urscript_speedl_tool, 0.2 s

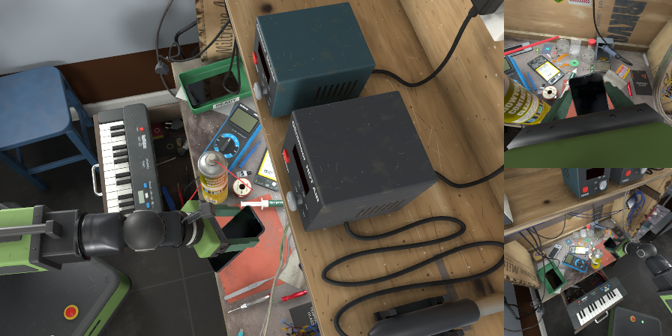R 23 887 223, 69 69 21, 47 -22 -85, 76. Camera 1024, 5 92 38, 100 -5 0

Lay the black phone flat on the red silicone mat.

speedl(in_tool([-0.120, -0.008, 0.015, 0.08, -0.55, 0.56]), a=5)
rq_move(94)
